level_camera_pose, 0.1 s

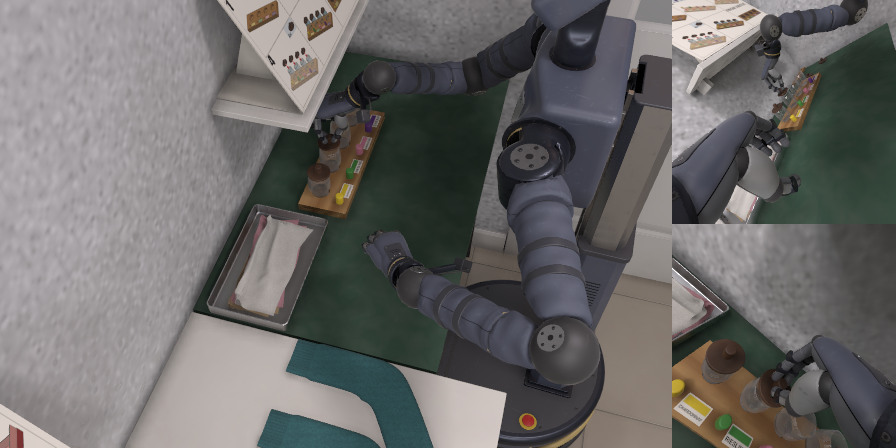R -77 1246 1234, -9 100 1, -98 -9 17, 6, tips 16 35 124, 24 54 125, 5 57 125, -10 43 56, -22 42 51. L 54 1216 848, -11 94 33, 29 35 -89, 40, tips 15 -19 124, 21 -74 125, 4 -74 126, -13 -75 122, -28 -77 110. Base. Camera 1372, -4 79 61, 100 5 0
R481811559491600501402491517006t500500500i500500500m500500500r500500500l500500500 L514804462489594533529535411040t500500500i500500500m500500500r500500500l500500500 B500500500

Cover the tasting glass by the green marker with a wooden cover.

R481812559492600501402492517000t502515495i498493497m500493496l501500500 Lt500499500
